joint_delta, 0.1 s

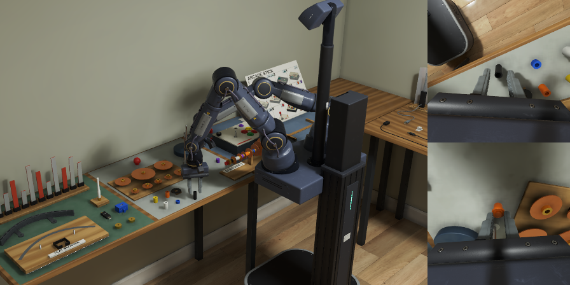R joints -50 87 2 46 -31 53 53, 479 294 41, 26 7 -96, -25 97 0, 19. L joints 49 22 -4 119 -26 25 -60, 257 466 44, 0 -1 -100, 50 87 -1, 32. Torso joints 541. Base. Camera -1454 1953 1372, 66 -61 -44, -68 -73 0

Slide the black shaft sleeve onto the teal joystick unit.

R500502499501500497501500 L507524502499478477520500 T499 B500500500
